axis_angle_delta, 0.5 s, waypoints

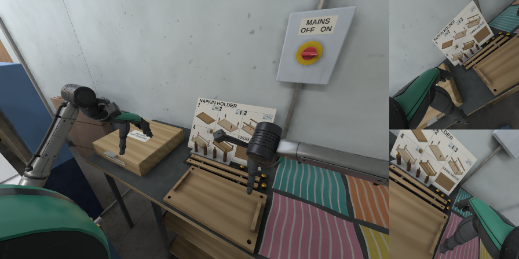R 494 92 192, 0 0 -100, 100 0 0, 96, tips 15 -12 123, 21 106 124, 4 106 125, -13 107 122, -28 104 102. L 373 469 266, 0 0 -100, -100 0 0, 96, tips 15 12 123, 21 -106 124, 4 -106 125, -13 -107 122, -28 -104 102. Base. Head 33 26. Camera 116 50 565, 71 49 -50, 54 -84 -5

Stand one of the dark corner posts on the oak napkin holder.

right position: -0.1 0.0 0.1; rotation: 0.18 -0.98 0.01 0.1
left position: -0.1 0.0 0.0; rotation: 0.08 -1.00 0.02 0.1
base: 4.0 1.6 1.1
